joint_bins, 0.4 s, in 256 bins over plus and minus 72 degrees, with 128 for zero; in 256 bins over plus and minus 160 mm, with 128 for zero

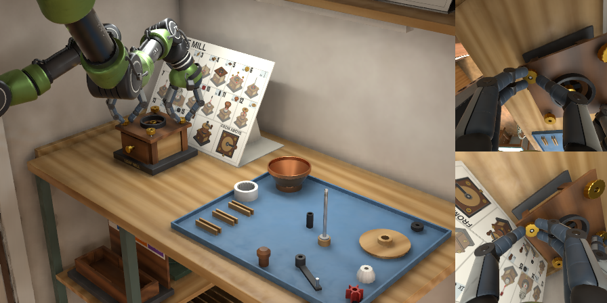R joints -32 33 61 -28 -78 -119, 608 63 125, -13 7 -99, -87 47 14, 16, tips 0 -17 144, 12 15 145, -12 16 146. L joints -4 1 106 12 -78 157, 499 174 125, -13 7 -99, 87 -46 -15, 12, tips 0 16 143, 12 -13 145, -12 -12 144. Torso joints 783. Base. Camera -571 -1283 880, 64 63 -44, 70 -72 -3

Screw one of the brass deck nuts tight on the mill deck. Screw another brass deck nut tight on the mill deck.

128 140 106 132 91 209 1 128 127 129 128 128 129 128 129 128 132 135 119 154 89 49 0 128 131 130 128 127 129 128 126 129 128 128 128 128
